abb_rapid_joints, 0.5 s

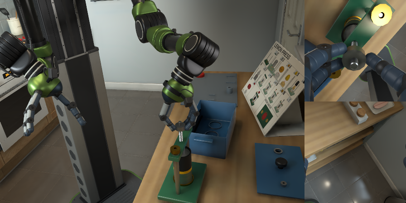R joints 34 -11 135 41 -105 53, 456 -357 332, 67 -24 -71, 1 -95 32, 126, tips 0 -75 146, 12 74 147, -12 74 147. L joints -21 38 59 40 -102 86, 615 -58 238, 1 -1 -100, -52 -85 0, 25, tips 0 21 144, 12 -20 146, -12 -21 146. Torso joints 827. Base. Camera 1101 -580 707, -67 58 -47, 69 72 -9
T_ROB_R: MoveAbsJ [33.6,-11.2,135.2,41.3,-105.3,52.6], vmax, fine, tool0;
T_ROB_R: g_MoveTo 126.1;
T_ROB_R: Set_thumb [0.0,-74.9,145.6];
T_ROB_R: Set_index [11.5,73.7,146.7];
T_ROB_R: Set_middle [-11.5,73.7,146.7];
T_ROB_L: MoveAbsJ [-20.8,38.4,58.6,40.3,-101.7,86.0], vmax, fine, tool0;
T_ROB_L: g_MoveTo 24.6;
T_ROB_L: Set_thumb [0.0,21.5,144.2];
T_ROB_L: Set_index [11.5,-19.6,146.0];
T_ROB_L: Set_middle [-11.5,-20.8,146.0];
Set_torso [827.3];
Set_base [0.0,0.0,0.0];

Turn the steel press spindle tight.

T_ROB_R: MoveAbsJ [33.6,-11.2,135.2,41.3,-105.3,52.7], vmax, fine, tool0;
T_ROB_R: Set_index [11.5,73.6,146.8];
T_ROB_R: Set_middle [-11.5,73.6,146.8];
T_ROB_L: MoveAbsJ [-24.2,25.9,79.5,19.2,-69.7,149.9], vmax, fine, tool0;
T_ROB_L: g_MoveTo 28.8;
T_ROB_L: Set_thumb [0.0,23.7,145.3];
T_ROB_L: Set_index [11.5,-22.1,146.0];
T_ROB_L: Set_middle [-11.5,-22.1,147.1];
Set_base [0.2,0.0,0.0];
